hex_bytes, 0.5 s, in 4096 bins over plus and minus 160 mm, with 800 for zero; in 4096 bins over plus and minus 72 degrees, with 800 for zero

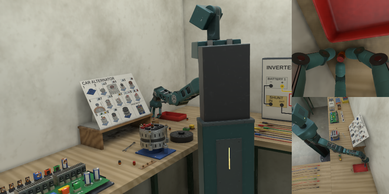R 24 531 2083, -21 96 18, 3 19 -98, 21, tips 0 -19 153, 16 9 153, -16 9 153. Base. Camera 552, -1 18 98, 100 6 0

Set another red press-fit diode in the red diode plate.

802802809800800800F0280084E8007C67D980483F7D5800800800800
